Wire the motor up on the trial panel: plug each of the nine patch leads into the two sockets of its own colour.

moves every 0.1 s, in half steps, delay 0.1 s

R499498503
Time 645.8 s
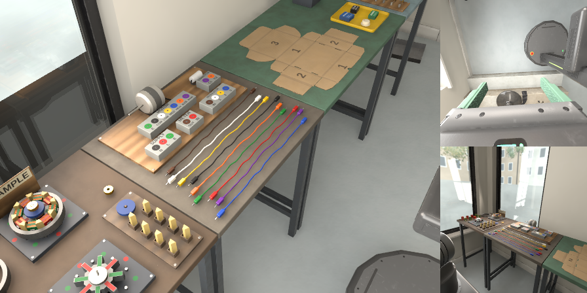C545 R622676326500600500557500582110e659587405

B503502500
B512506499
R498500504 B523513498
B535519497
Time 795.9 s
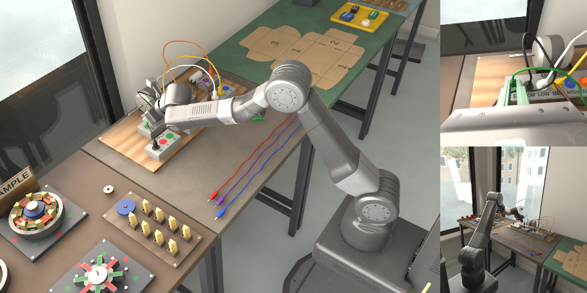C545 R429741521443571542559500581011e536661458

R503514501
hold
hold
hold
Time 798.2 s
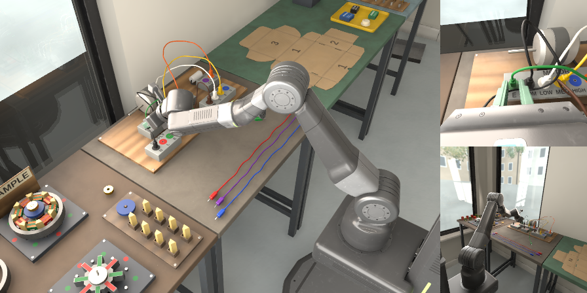C545 R429745521443571542559500581019e535662459

hold
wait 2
R513484491
R524468482
R536448474499500498500
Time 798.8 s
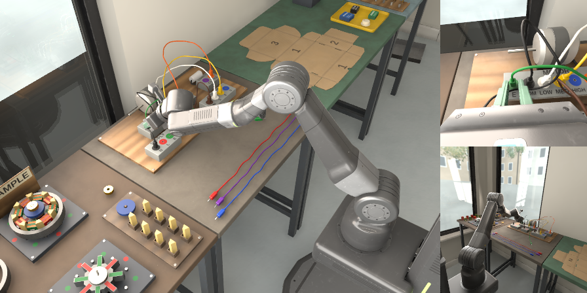C545 R430743520443571542559500581019e538660458

R541434471498498494500
R543420470496496491500
R544412472496496486500
R551412479492494481500
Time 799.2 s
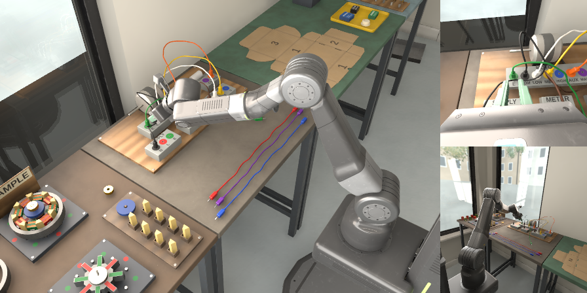C545 R439729514446574540558499582019e549651453

R561420487491492475500
R574446504489490472500
R581474519488490467500
R584496531487490465500
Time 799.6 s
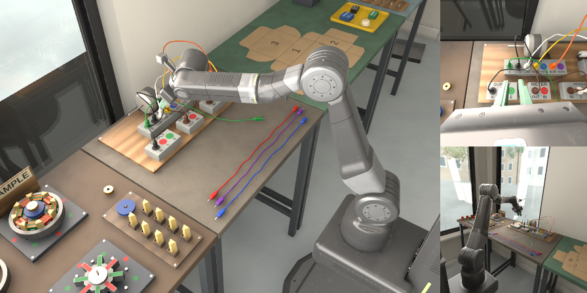C545 R452715513458585531552494585019e557647452

R587506534487488465500
R587510539487488465500
R587510539487490465500
R586512537487490465500
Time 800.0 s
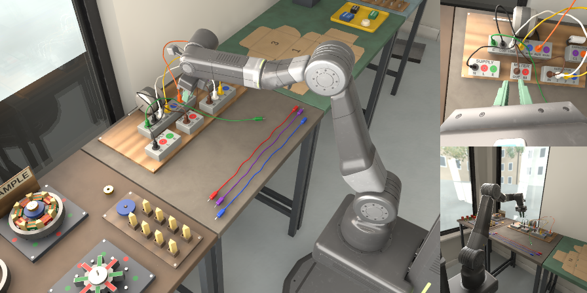C545 R470716520479596520542490590019e558647458

R585512536487490465500
R586512537487488465500
R584510538490488466500
R584510538490490466500
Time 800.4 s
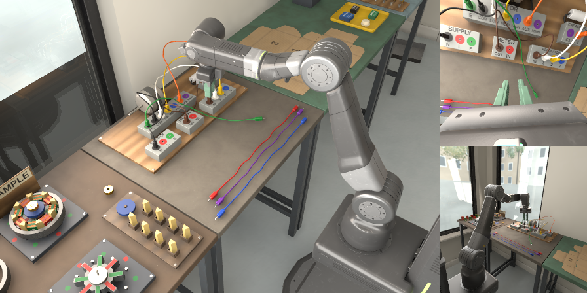C545 R488718528502600510531490594019e557649464

R585510536488490467500
R581516533487490465500
R574524530489488464500
R562542526489488464500
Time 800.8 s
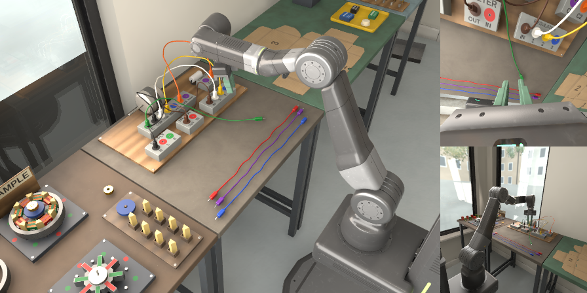C545 R505721536526597502521492597019e555653471

R552556521488490467500
R535572513489490469500
R522582508490490470500
R508580502492492477500
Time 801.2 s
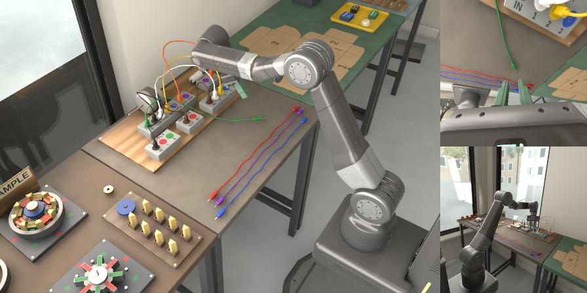C545 R515735540548588497512497599019e547661478

R503568501494494483500
R502550499496496486500
R502534499496496491500
R501516497
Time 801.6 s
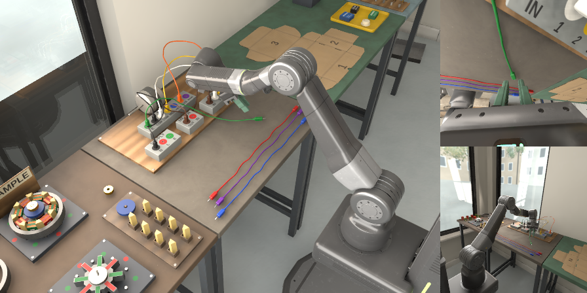C545 R515748540559580495508500600019e540668482

hold
hold
hold
R511502498501496494500
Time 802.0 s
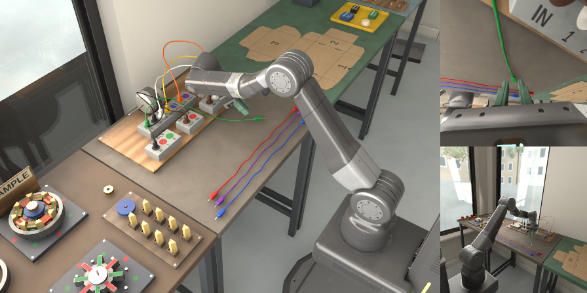C545 R515749540560580496507501600019e540668482

R519508497502490489500
R528512496500486486500
R531514497500484486500
R531518497501486487500
